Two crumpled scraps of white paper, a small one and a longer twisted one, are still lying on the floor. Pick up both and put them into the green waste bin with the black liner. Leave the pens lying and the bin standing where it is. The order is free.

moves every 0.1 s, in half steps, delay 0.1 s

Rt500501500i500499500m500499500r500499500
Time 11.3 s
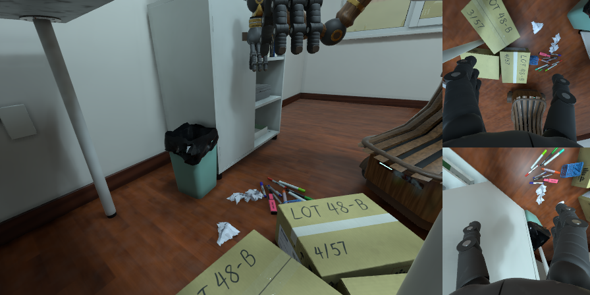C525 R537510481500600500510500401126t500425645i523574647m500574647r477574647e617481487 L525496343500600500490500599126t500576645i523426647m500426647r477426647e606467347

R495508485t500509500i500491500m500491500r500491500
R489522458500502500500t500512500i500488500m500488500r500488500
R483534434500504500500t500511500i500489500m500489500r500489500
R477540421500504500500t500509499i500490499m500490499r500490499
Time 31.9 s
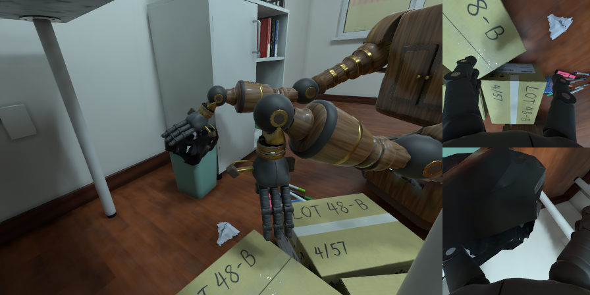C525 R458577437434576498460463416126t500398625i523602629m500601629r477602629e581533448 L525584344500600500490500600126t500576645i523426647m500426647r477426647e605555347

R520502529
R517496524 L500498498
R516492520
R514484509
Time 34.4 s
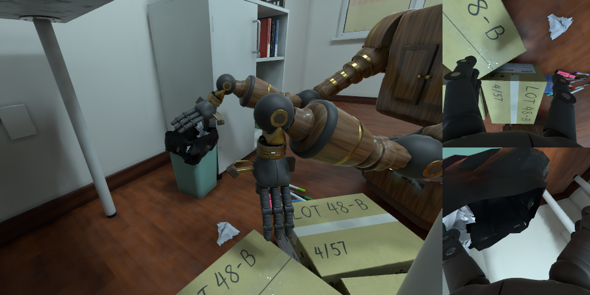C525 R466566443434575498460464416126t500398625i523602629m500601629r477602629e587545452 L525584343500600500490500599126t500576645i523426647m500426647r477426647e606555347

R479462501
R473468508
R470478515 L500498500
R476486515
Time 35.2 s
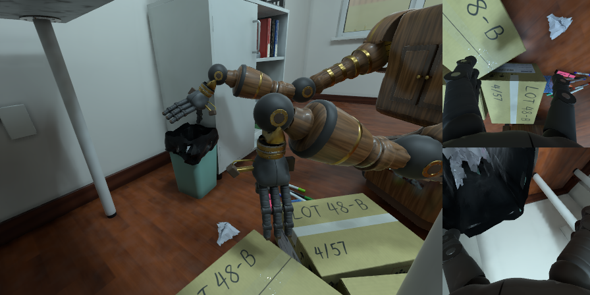C525 R458558446434575498460464416126t500398625i523602629m500601629r477602629e580533454 L525584344500600500490500599126t500576645i523426647m500426647r477426647e605555347

L500498498
hold
hold
hold
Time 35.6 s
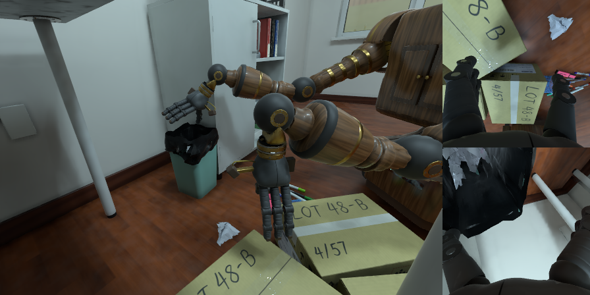C525 R458558445434575498460464416126t500398625i523602629m500601629r477602629e580533453 L525584343500600500490500599126t500576645i523426647m500426647r477426647e605555347

Rt500503503i500497503m500498502r500497502
Rt500511510i500488509m500490508r500489509
R501498504t500520516i500479515m500480514r500479514 L500498502
Rt500524517i500475515m500476515r500478514
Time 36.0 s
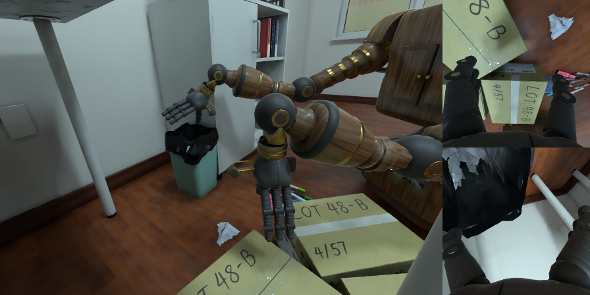C525 R458558444434575498461464416126t500402629i523596634m500596633r477596634e580533453 L525584343500600500490500599126t500576645i523426647m500426647r477426647e606555346

Rt500519513m500481511r500481511 L499498504
hold
Rm500495502 L500500502
Rr500498501 L500500500
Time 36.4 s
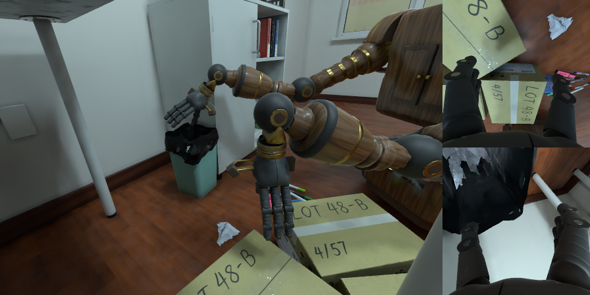C525 R458558445434575498460464416126t500422644i523575646m500575646r477575646e580533453 L525584344500600500490500600126t500576645i523426647m500426647r477426647e605554347

R503496497t500505501i500495501m500496500r500496500
R510488476500490498500t500506501i500494501m500495500r500495500 L499492496500500502500
R521480447503480495500t500505500i500494500m500495500 L494484490499500506500
R530474425506474493500t500504500r500497500 L491478488500500508500
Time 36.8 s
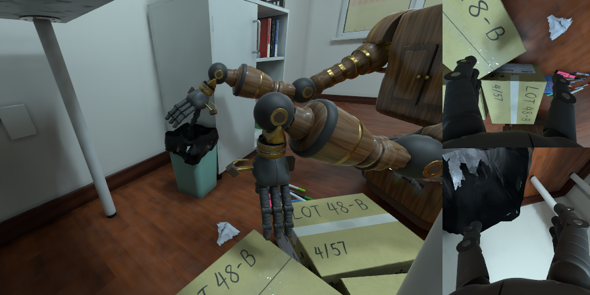C525 R460557442435576495464464414125t500428646i523570647m500570647r477570647e580533453 L524583343499600500490500600126t500576645i523426647m500426647r477426647e605554347

R537474412506468491500t500502500i500499500r500499500 L489474487500500510500
R540480407507466489500 L488472489499500512500
R543488405507466489500t500502501i500498501m500498501r500499500 L486472489499500512500
R548502411506466491500t500500499i500500499m500500499r500500499 L488472489498500510500
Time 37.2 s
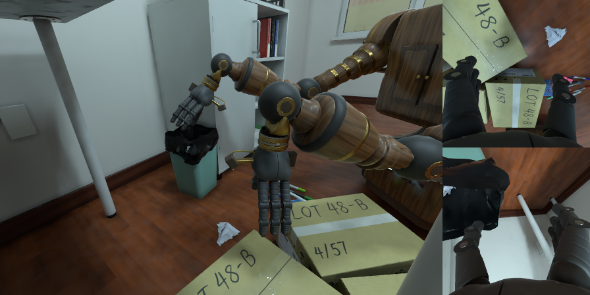C525 R468552422443581485483471406120t500430646i523568647m500568647r477568647e581533445 L521577341491600499490500600126t500576645i523426647m500426647r477426647e605554345

R547516412506466491500t500504501i500498500m500498500r500499500 L487472487498500510500
R546538418506466491500t500499499i500501499m500501499r500501499 L487474485500500510500
R544554426506468493500t500499499i500501500m500501500 L487474485500500510500
R542572442503470495500 L490478489500500510500
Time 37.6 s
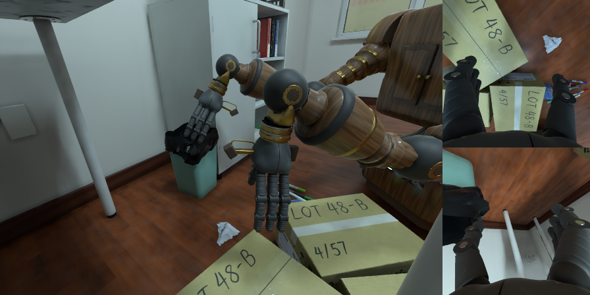C525 R478558404453585476506476403118t500432646i523567647m500567647r477568647e584535437 L519572338483599499490500600126t500576645i523426647m500426647r477426647e604554344

R539584456503472495500 L493482494
R533592473505474497500 L497492497500500502500
R531596483505474497500
R527598490503472497500 L500500500
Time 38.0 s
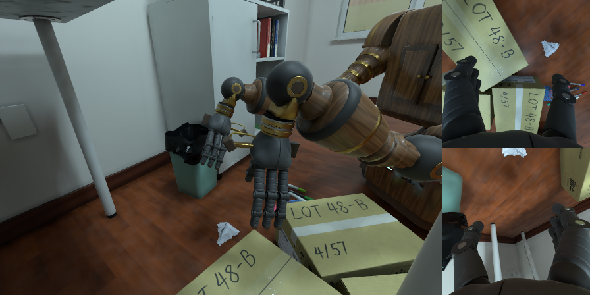C525 R487577395462587470526479406120t500431645i523568647m500568647r477568646e590543433 L517569336480598498490500600126t500576645i523426647m500426647r477426647e604553343

R523598497503472497500 L500498502
R520590501502476499500
R516574502502480499500
R510544502502488499500
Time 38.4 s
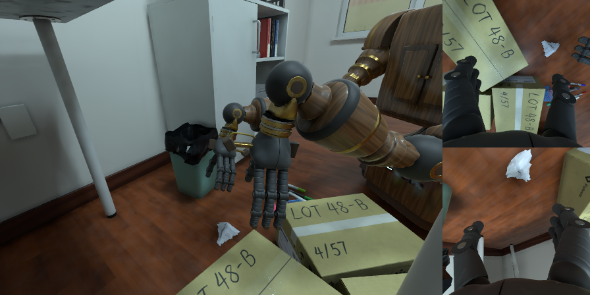C525 R492598394470589465543480412120t500430645i523568647m500568647r477568646e592548435 L517569337480598498490500600126t500576645i523426647m500426647r477426647e604553343

R504512501
L500498500
R500498500
R500498502
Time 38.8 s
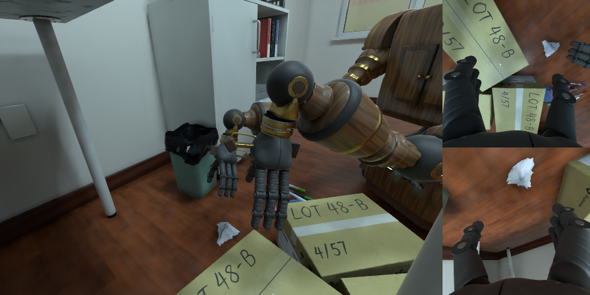C525 R493601394472589465546481414120t500430645i523568647m500568647r477568646e592548435 L517569336480598498490500600126t500576645i523426647m500426647r477426647e604553343

L500500502
R500508502e502510500 L502508500e501510502
R500522500e502526499 L502522500e502526500
R502538499e502540499 L500538500e502540500
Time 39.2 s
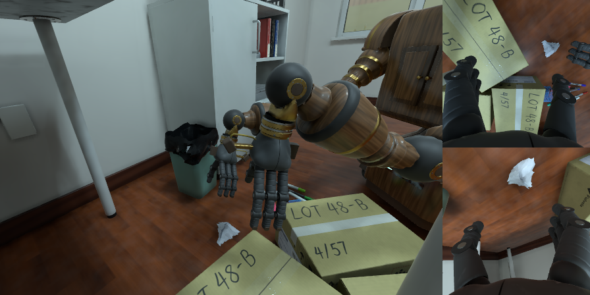C525 R492602394471589465546481413120t500430645i523568647m500568647r477568646e592549436 L517570337480598498490500600126t500576645i523426647m500426647r477426647e604554343

R500548498e502544499 L500548500e504546501
R500550500e500544500 L500550498e504548501
R500546500e502544500 L502546499e504546501
R500542498e500542498 L500542498e502544500
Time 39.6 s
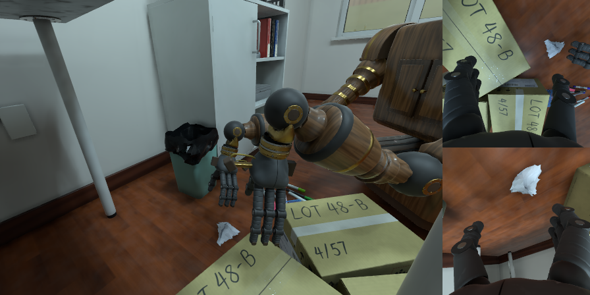C525 R493613395471589465546481413120t500430645i523568647m500568647r477568646e593558436 L517581337480598498491500600126t500576645i523426647m500426647r477426647e604563343

R499538496e500540498 L500538498e500542498
R499526496e500538498 L500526498e496536499
L500508498
hold
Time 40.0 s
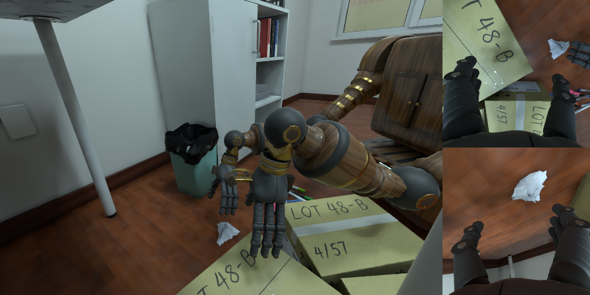C525 R493621394471589465546481414120t500430645i523568647m500568647r477568646e592567435 L517588336480598498490500600126t500576645i523426647m500426647r477426647e604572343

hold
hold
hold
R506516485501500502500t500506500i500495500m500495500r500494500 L500500502
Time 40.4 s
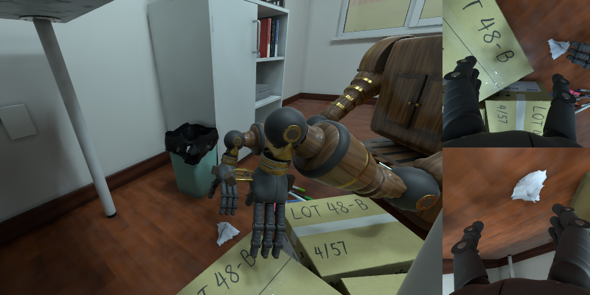C525 R493620394472589465546481414120t500430645i523568647m500568647r477568646e592567435 L517588336480598498490500600126t500576645i523426647m500426647r477426647e604572343

R510534467505500505500
R514548456507500506500i500495500m500495500r500494500
R517552455506498508500t500503500i500495500m500495500r500494500
R515558464504498507500i500495500m500495500r500494500
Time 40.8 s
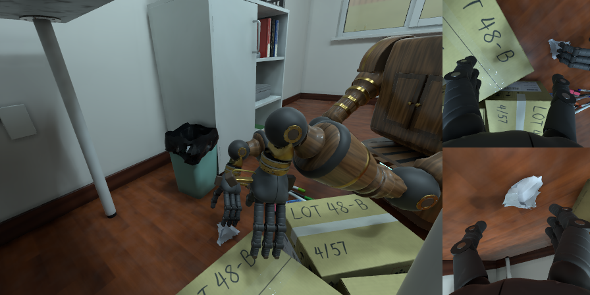C525 R495628386469589468547485413109t500436645i523562647m500562647r477562646e594568431 L517588336480598498490500599126t500576645i523426647m500426647r477426647e604572343

R509556478505500505500t500502500i500495500m500495500r500494500
R504542491t500503500i500495500m500495500r500494500
R503528495501500502500t500503500i500495500m500495500r500494500
Rt500504500i500495500m500495500r500494500
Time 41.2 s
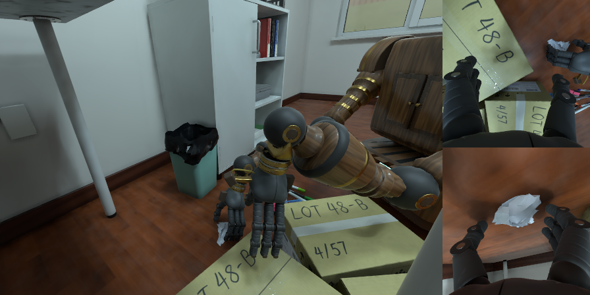C525 R497639382466589470548489413100t500439645i523556647m500557647r477555646e595566428 L517588337480598498490500600126t500576645i523426647m500426647r477426647e604572343

Rt500504500i500495500m500495500r500494500
R502502500t500505500i500495500m500495500r500494500
Rt500505500i500495500m500495500r500494500
R502502499t500506500i500495500m500495500r500494500
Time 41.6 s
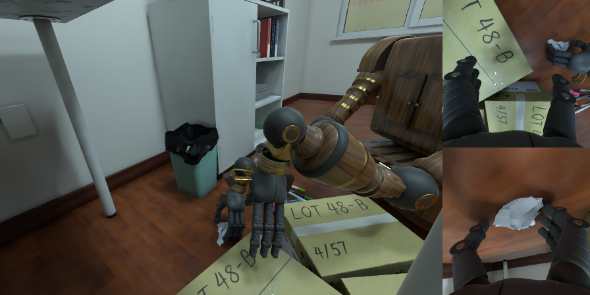C525 R497640382465589471548490413092t500442645i523551647m500551647r477548646e595566428 L517588337480598498491500600126t500576645i523426647m500426647r477426647e604572343

R501502496t500506500i500495500m500495500r500494500 L500500498
Rt500506500i500495500m500495500r500494500 L501500496
Rt500507500i500495500m500495500r500495500
Rt500507500i500495500m500495500r500495500
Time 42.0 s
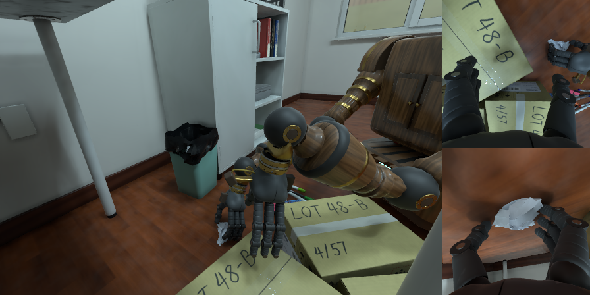C525 R497640382465589471548490413082t500446645i523547646m500545647r477541646e595566428 L517588336480598498490500600126t500576645i523426647m500426647r477426647e604572343

Rt500506500i500494500m500495500r500495500
R500500500t500506500m500495500r500495500
Rt500505500i500494500m500495500r500495500
R501500504t500505500m500495500r500495500
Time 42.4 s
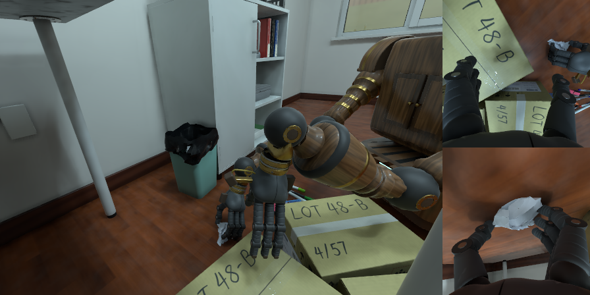C525 R497640381466589470548490413070t500452645i523544646m500540647r477536646e594566428 L517588336480598498490500600126t500576645i523426647m500426647r477426647e604572343

Rt500505500i500495500m500495500r500495500
Rt500505500i500495500m500495500r500495500
R500502500t500505500m500495500r500496500
Rt500505500m500495500r500496500
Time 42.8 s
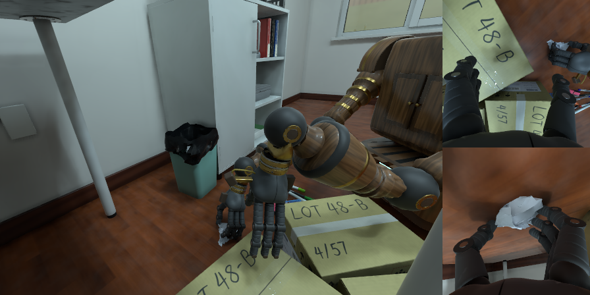C525 R497640382466589470548490413060t500457645i523543646m500534647r477530646e595566428 L517588336480598498490500600126t500576645i523426647m500426647r477426647e604572343

Rt500505500m500495500r500496500
Rt500505500i500495500m500495500r500496500
Rt500505500m500495500r500496500
Rt500505500i500499500m500495500r500496500
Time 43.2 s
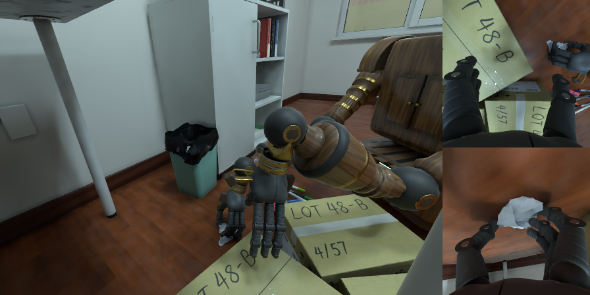C525 R497640382466589470548489413051t500460645i523542646m500529647r477526646e595566428 L517588337480598498490500600126t500576645i523426647m500426647r477426647e604572343

R500500500t500505500m500495500r500496500
R500500500t500505500m500495500r500496500 L500498500
Rt500505500m500495500r500496501 L498500500
Rt500505500m500495500r500496501 L498500501
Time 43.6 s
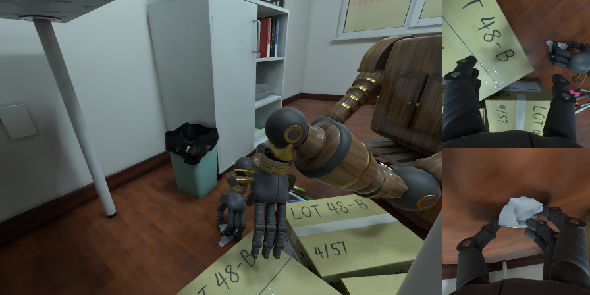C525 R497640382466589470548490413043t500463645i523542646m500524647r477521646e595566428 L517588336480598498490500600126t500576645i523426647m500426647r477426647e604572343

Rt500505500m500495500r500495500 L498500501
R498500500t500505500m500494500r500494500
Rt500505500i500499501m500494500r500494500
R500500500t500505500m500494500r500495500
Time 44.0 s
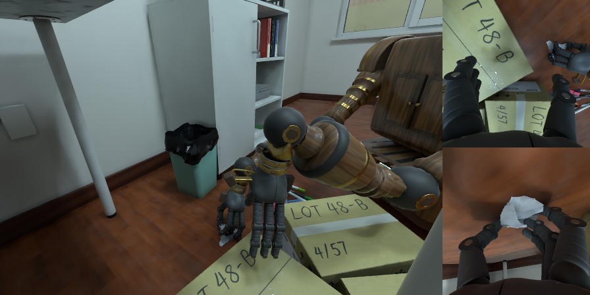C525 R497640382466589470548490413036t500467645i523543646m500520647r477516647e594566428 L517588336480598498490500600126t500576645i523426647m500426647r477426647e604572343

Rt500506500m500493500r500494500
R502500499t500506500i500499500m500493499r500494500
Rt500506500m500493499r500494500
R500500498t500506500i500499500m500493500r500494500
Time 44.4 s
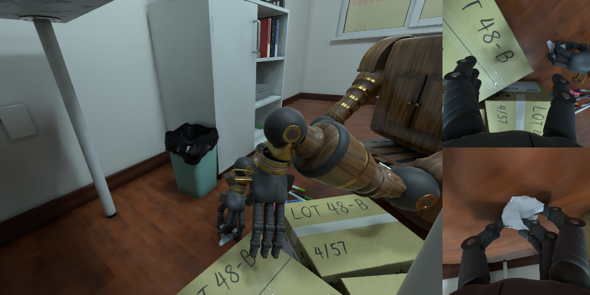C525 R497640382466589470548490413025t500471645i523543647m500513647r477510647e595566428 L517588336480598498490500600126t500576645i523426647m500426647r477426647e604572343

Rt500506500m500494500r500494500
Rt500507499m500494499r500494499
Rt500507499m500493499r500495499
Rt500507499m500493499
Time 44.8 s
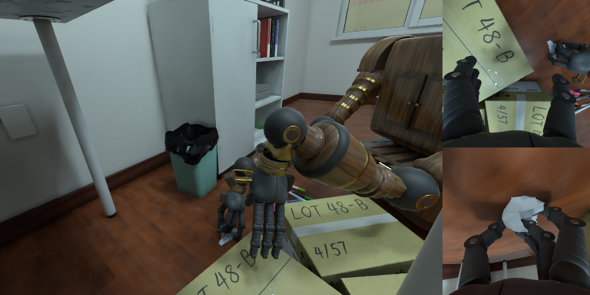C525 R497640382466589470548490413014t500476646i523543647m500508647r477503647e594566428 L517588336480598498490500600126t500576645i523426647m500426647r477426647e604572343

Rt500506500r500498500
R500500500t500506500m500495500 L500498500
R500498498t500506499 L500498498
Rt500506499
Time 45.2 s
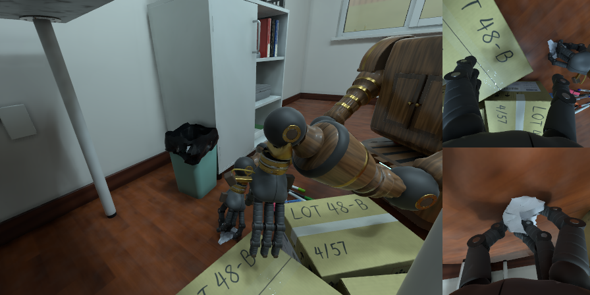C525 R497640382466589470548490413005t500481646i523544647m500503648r477501647e595566428 L517588337480598498490500600126t500576645i523426647m500426647r477426647e604572343

Rt500507499m500497499
R498500500
Rt500506500
Rt500503499i500499500m500496498r500498500
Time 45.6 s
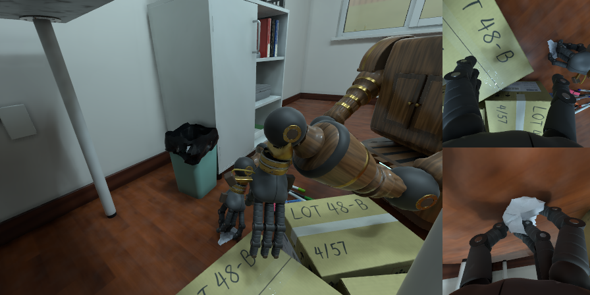C525 R497640381466589470548490413001t500484646i523543647m500503648r477500647e594566428 L517588336480598498490500600126t500576645i523426647m500426647r477426647e604572343

Rt500507497i500496500m500494497r500497499
R501498502t500507497i500495500 L500500502
R501494502
R500488502
R500476502
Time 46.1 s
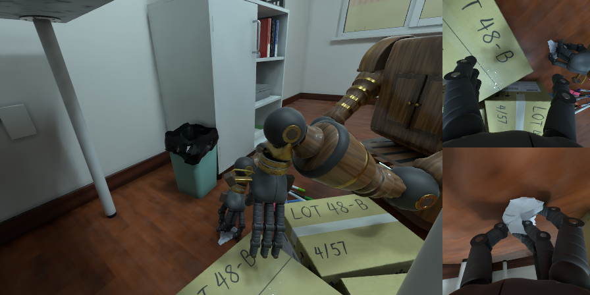C525 R497640382466589471548490413000t500486645i523541647m500503647r477498646e595567428 L517588337480598498490500600126t500576645i523426647m500426647r477426647e604572343

R498460508500502498500t500507497r500499499 L502498499
R493442523499508496500 L500498500
R489430537497512493500
R488430540497512493500t500508497m500493498r500499500
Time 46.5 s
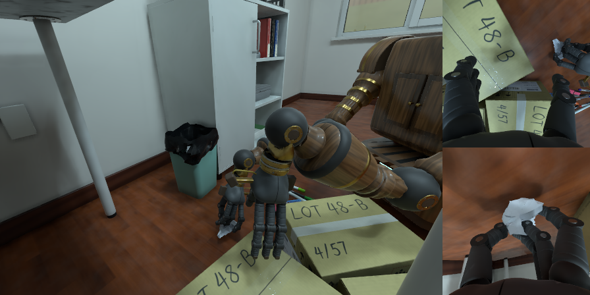C525 R496631384466590471546489412000t500486645i523541647m500503647r477497645e597569428 L517588336480598498490500600126t500576645i523426647m500426647r477426647e604572343

R493446531499510494500t500509496i500496499m500493497 L500500502
R496472516t500510496m500492497r500498499
hold
hold
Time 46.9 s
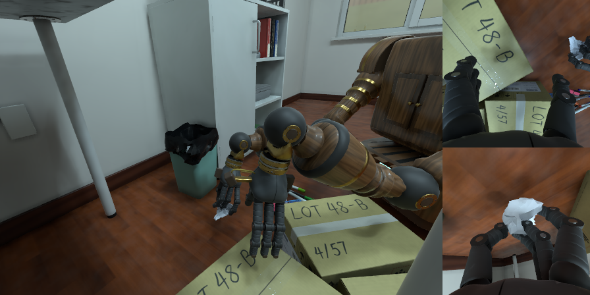C525 R495620390468591472539486409000t500486645i523539646m500503648r477496645e596569430 L517588337480598498490500600126t500576645i523426647m500426647r477426647e604572343

Ri500497500
Rt500511496m500492496
hold
R501500494t500511495i500496500
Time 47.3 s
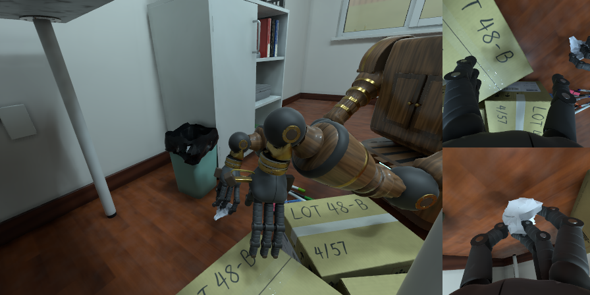C525 R495620390468591473539486409000t500487645i523539646m500503648r477495644e596569430 L517588337480598498490500600126t500576645i523426647m500426647r477426647e604572343

Rm500491496
Rt500511495r500499500 L500498498
R500500498 L501498496
Rm500490496
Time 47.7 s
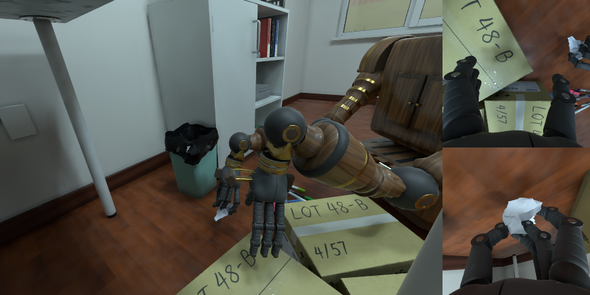C525 R495620390468591473539486409000t500487645i523538646m500503647r477495644e596568430 L517588337480598498490500600126t500576645i523426647m500426647r477426647e604572343

R500498502t500512495i500496500
R487478511500502500500 L500500500
R472454522500504500500
R462432532500504498500
